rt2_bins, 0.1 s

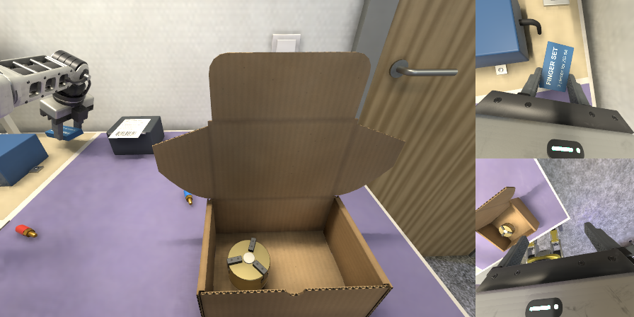R 353 -194 271, 0 0 -100, 0 -100 0, 110. L 507 673 58, 0 52 -85, 100 0 0, 49. Base. Head 18 34. Camera 124 28 347, 78 26 -56, 31 -95 0

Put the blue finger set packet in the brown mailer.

0 128 128 128 128 128 128 0 135 115 141 128 128 127 165 128 128 128 128 128
